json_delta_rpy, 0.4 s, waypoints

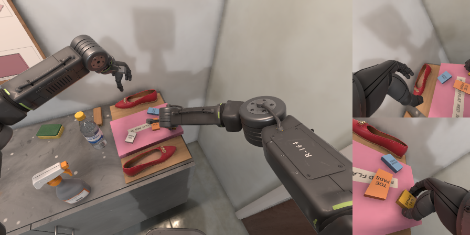R 578 38 852, 0 0 -100, 99 -13 0, 31, tips 13 19 104, 20 63 105, 5 62 105, -8 35 48, -18 34 43. L 617 215 1061, 0 0 -100, -99 17 0, 52, tips 13 -7 105, 20 -72 106, 5 -72 105, -8 -34 56, -18 -32 50. Base. Head 2 51. Camera 130 4 1467, 62 2 -78, 3 -100 0

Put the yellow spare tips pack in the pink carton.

{"right": {"position": {"x": -0.1, "y": -1.6, "z": 24.0}, "rotation": {"roll": 0.1, "pitch": 0.1, "yaw": 0.0}, "grip": 0.21, "thumb": {"thumb_x": 0.0, "thumb_y": 9.1, "thumb_z": -1.5}, "index": {"index_x": -0.4, "index_y": -3.2, "index_z": -0.5}, "middle": {"middle_x": -0.1, "middle_y": -5.6, "middle_z": -1.5}, "ring": {"ring_x": 0.0, "ring_y": 1.1, "ring_z": -1.1}, "little": {"little_x": 0.2, "little_y": 0.6, "little_z": -0.6}}, "left": {"position": {"x": 30.8, "y": -58.6, "z": -94.3}, "rotation": {"roll": 0.1, "pitch": -0.1, "yaw": 0.0}, "thumb": {"thumb_x": -0.1, "thumb_y": -0.4, "thumb_z": 0.0}, "index": {"index_x": 0.0, "index_y": 0.2, "index_z": 0.0}, "middle": {"middle_x": 0.0, "middle_y": 0.4, "middle_z": 0.1}, "ring": {"ring_x": 0.0, "ring_y": -0.2, "ring_z": 0.0}, "little": {"little_x": 0.0, "little_y": -0.1, "little_z": -0.5}}, "base": {"forward": -0.2, "left": 0.1, "turn_left": 0.0}, "head": {"pan": 0.0, "tilt": -0.1}}
